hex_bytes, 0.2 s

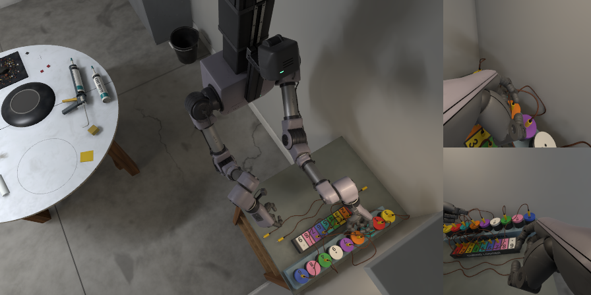R 229 1161 179, 65 70 28, 28 12 -95, 9, tips 15 30 108, 22 63 109, 5 44 74, -11 40 66, -27 37 60. L 547 1161 104, -13 70 -70, -99 -16 3, 9, tips 15 -30 109, 22 -63 110, 5 -43 74, -11 -40 66, -27 -38 59. Base. Camera 1367, -1 92 38, 100 1 0

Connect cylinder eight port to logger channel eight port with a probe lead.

800800800800800800E85800800800800800800800800800800800800800800800800800800800800800E7E8008008008008008008008008008008008008008008006C181B818
